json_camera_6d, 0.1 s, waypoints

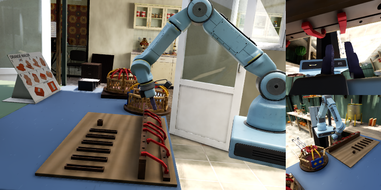R 53 54 1129, 31 93 20, 4 -22 97, 20. Base. Camera 393, 7 -97 -21
{"arm": {"position": [0.053, 0.054, 1.129], "rotation": [-0.951, 0.291, 0.101, 0.037, -0.220, 0.975], "gripper": 0.020}, "base": [0.000, 0.000, 0.000]}

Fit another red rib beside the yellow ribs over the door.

{"arm": {"position": [0.047, 0.081, 1.152], "rotation": [-0.952, 0.292, 0.092, 0.028, -0.219, 0.975], "gripper": 0.020}, "base": [0.000, 0.000, -0.001]}
